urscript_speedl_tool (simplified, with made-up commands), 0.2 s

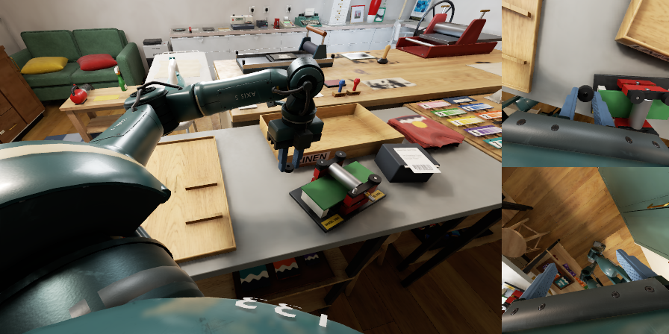R 463 228 -105, -1 100 -1, -16 -2 -99, 110. L 94 346 392, -2 100 -1, 94 2 34, 27. Base. Head 41 42. Camera 1321, 0 67 74, 100 0 0

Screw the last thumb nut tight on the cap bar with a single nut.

right: speedl(in_tool([0.000, 0.000, 0.000, 0.00, 0.00, 0.00]), a=5)
right: rq_move(0)
left: speedl(in_tool([-0.166, 0.199, -0.013, 0.03, 0.00, -0.74]), a=5)
left: rq_move(232)
set_base([0.000, 0.000, 0.00])
set_head([0.00, 0.00])
